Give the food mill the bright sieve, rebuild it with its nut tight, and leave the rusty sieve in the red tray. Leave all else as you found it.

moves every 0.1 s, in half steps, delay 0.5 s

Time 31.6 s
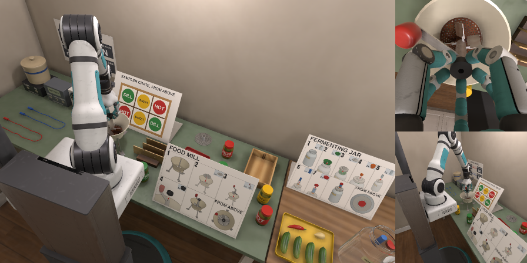C546 R412735495500600500547500412034t500475646i523493646m514520647r485521646l476492646e426595429

R502498499500398500500t500511495i484504493m492487492r507492493l513505494
R502498499500396500500t500514493i481505490m490483489r510488491l517506491
R500496497500394500500t500513494i482505491m491483490r510489492
R500496497500394500500
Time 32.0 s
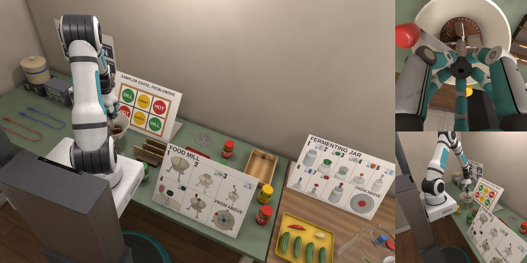C546 R412734495500600500554500416030t500476647i524492647m513518648r487518647l478492647e427595429

R500496497500396500500t500512495m492483491
R502496496501396502500i482504491l516504492
R502496496501396502500
R500496497500396500500
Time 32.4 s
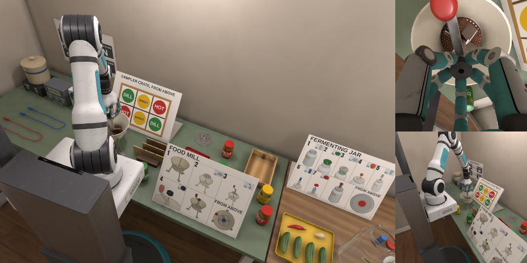C546 R412735495500600500597500477026t500478646i521493646m511518646r487516645l480494646e427595429

R500496497500394500500
R500496497500394500500
R499496496500396500500t500511494m492482490
R499498496500396500500
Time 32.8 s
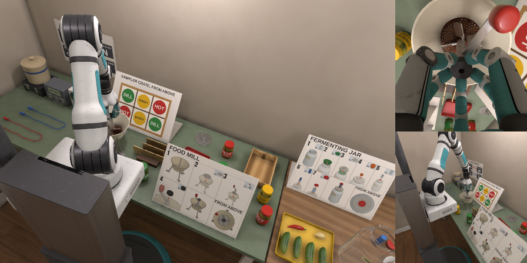C546 R412735495500600500585500552026t500478646i521493646m511518647r488517645l480494646e427595429

R501498494500396500500
R501496494500396500500
R501496494500396500500
R501498494500394500500
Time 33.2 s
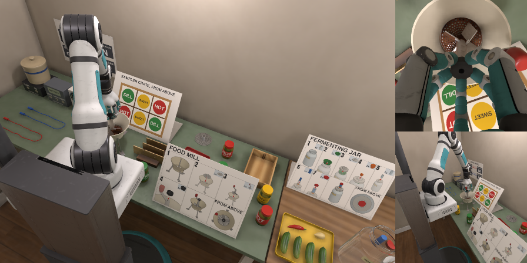C546 R412734495500600500523500597026t500479646i521493646m511518647r488517646l480494646e427595429

R501498494500394500500
R501496494500396500500m493481490r510489493l516503492
R501496494500396500500
R501498494500396500500
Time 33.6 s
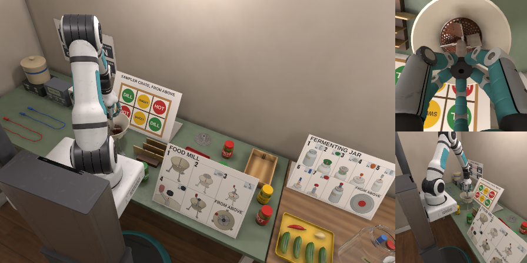C546 R412734495500600500448500586026t500479646i521493646m511518647r488517646l480494646e427595429

R502498493500396500500
R503496495500396500500
R503496495500394500500
R503498495500394500500
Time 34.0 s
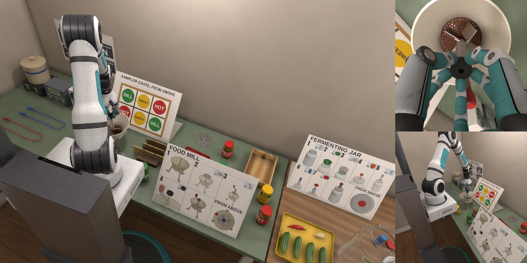C546 R412734495500600500403500524026t500478646i521493646m511518647r488517646l480494646e427595429

R503498495500396500500
R502498496500396500500
R502498496500400500500
R503496498500434500500i483505491m493482490r510491493
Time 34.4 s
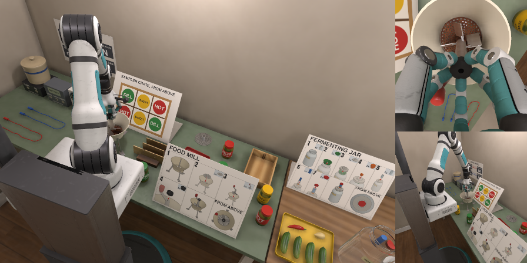C546 R412734495500600500414500449026t500478646i521493646m512517647r488517646l480494646e427595429

hold
R503498498
hold
R503498498500500500500t500510495i486504493m493486492r508493495l513502494
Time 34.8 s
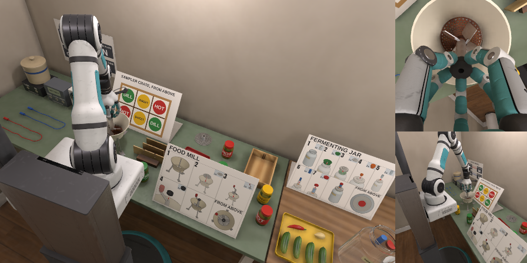C546 R412734495500600500475500403026t500478646i521492647m512517647r488516646l480493646e427595429

Rt500504498i495502498m498494497r503497498l505501498
Rt500499500i501500500m501500500r500501500l499500500
Rm501500500
R503498498500506500500t500499500m501500500r500501500
R502498496500542500500i501500500m501500500l500500499
R502498496500580500500t500498500i502499500m502502500r499502500l498499500
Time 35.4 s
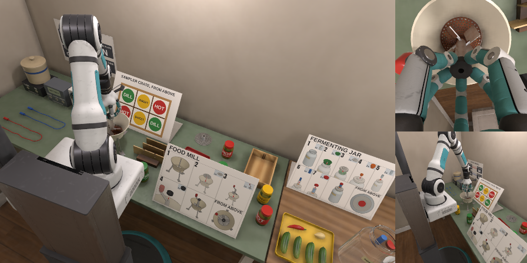C546 R412734495500600500495500400027t500477647i522492647m512518647r488517646l479493647e427595429

R500498497500600500500t500494500i505498500m504505500r496505500l495497500
R502498499500604500500i504499500r495505500l494497500
R502498499502604499500t500497500r497503501l496498500
R500498497502604499500l499500500
R500498497500604500500t500501500m500501499
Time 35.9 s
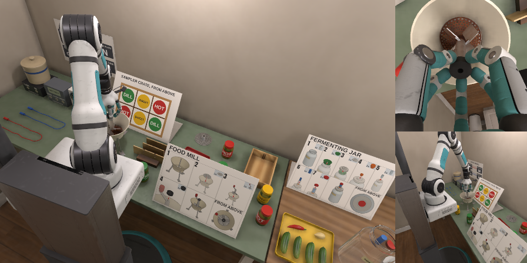C546 R412734495500600500474500403031t500475647i523492647m513518647r487519646l477493647e427595429

R502498496500604500500
R503498498500606500500
R502498499501604502500
R502498499501604502500
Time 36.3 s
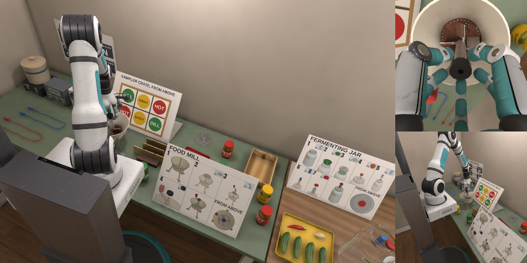C546 R412734495500600500414500449042t500470647i527491647m517523647r483523647l472491647e427595429

R500498497500604500500
R500498497500604500500
R500498497500604500500
R502496496500604500500
